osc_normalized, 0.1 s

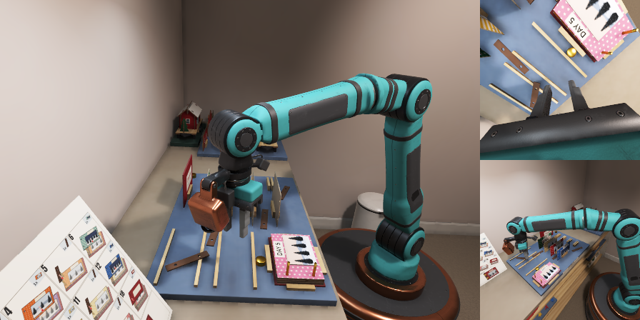R 403 -681 128, 0 6 -100, 62 78 4, 34. Base. Camera 969 -741 532, -92 10 -38, 9 99 5

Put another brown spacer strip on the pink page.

[-0.011, -0.133, -0.009, 0.013, 0.005, -0.114, 0.39, 0.000, 0.000, 0.000]
